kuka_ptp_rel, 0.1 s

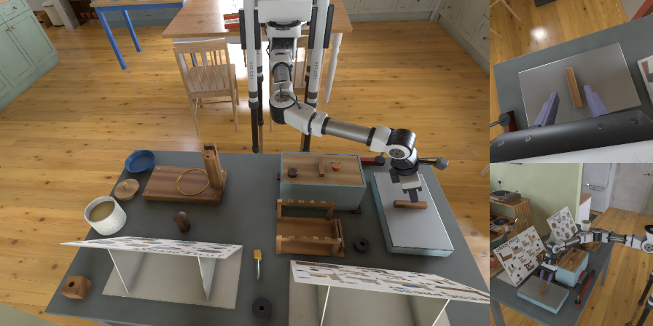R joints 3 83 -84 70 -89 68 -23, 779 432 127, 2 45 -89, 100 -4 0, 48. Torso joints 672. Base. Camera 1338 29 848, -66 -15 -74, -14 99 -8

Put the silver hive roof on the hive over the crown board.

PTP_REL {A1 -0.31, A2 -0.15, A3 0.14, A4 -0.61, A5 0.33, A6 0.13, A7 -0.91}
